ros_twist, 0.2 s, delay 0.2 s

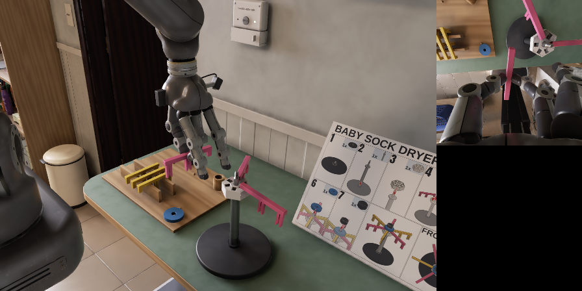R 462 26 1110, 0 -6 -100, -12 -99 6, 6, tips 0 -17 175, 30 94 176, 0 13 177, -30 96 176. Base. Camera -2 -524 1497, 63 62 -46, 70 -71 1

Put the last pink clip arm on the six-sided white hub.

twist: {linear: {x: -0.011, y: -0.065, z: -0.070}, angular: {x: 0.00, y: 0.01, z: -0.50}}
gripper: {position: 0.000}
thumb: {thumb_x: 0.000, thumb_y: 0.000, thumb_z: 0.000}
index: {index_x: 0.000, index_y: 0.000, index_z: 0.000}
middle: {middle_x: 0.000, middle_y: 0.000, middle_z: 0.000}
ring: {ring_x: 0.000, ring_y: 0.000, ring_z: 0.000}
cmd_vel: {linear: {x: 0.000, y: 0.000}, angular: {z: 0.00}}
